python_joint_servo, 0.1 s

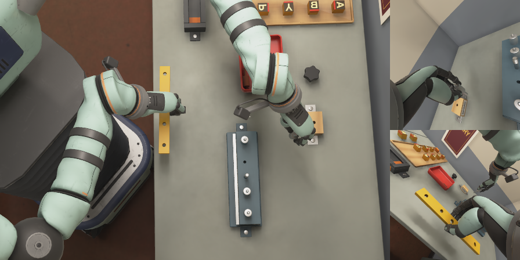R joints 75 -2 -92 95 55 -86 109, 276 205 100, 0 0 -100, 76 65 0, 16, tips 13 25 104, 17 54 105, 4 54 105. L joints 23 49 -21 99 57 -77 52, 515 332 113, 1 0 -100, -100 -1 -1, 3, tips 12 -35 102, 22 -57 106, 4 -44 102. Torso joints 343. Base. Camera 492 39 1223, -12 15 -98, 78 63 0
right.servo_j([1.308, -0.043, -1.600, 1.651, 0.952, -1.497, 1.898])
right.gripper.move(0.016)
right.move_thumb(0.013, 0.025, 0.104)
right.move_index(0.017, 0.054, 0.105)
right.move_middle(0.004, 0.054, 0.105)
left.servo_j([0.408, 0.862, -0.373, 1.720, 1.001, -1.349, 0.912])
left.gripper.move(0.003)
left.move_thumb(0.012, -0.035, 0.102)
left.move_index(0.022, -0.057, 0.106)
left.move_middle(0.004, -0.044, 0.102)
torso.move(0.343)
base.move(0.000, 0.000, 0.000)

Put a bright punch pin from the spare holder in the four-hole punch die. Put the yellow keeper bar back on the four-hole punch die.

right.servo_j([1.310, -0.043, -1.598, 1.652, 0.954, -1.499, 1.898])
right.gripper.move(0.002)
right.move_thumb(0.014, 0.046, 0.096)
right.move_index(0.017, 0.040, 0.100)
right.move_middle(0.004, 0.046, 0.101)
left.servo_j([0.401, 0.804, -0.417, 1.833, 0.944, -1.464, 1.060])
left.gripper.move(0.000)
left.move_thumb(0.012, -0.034, 0.103)
left.move_index(0.019, -0.045, 0.103)
left.move_middle(0.005, -0.052, 0.105)
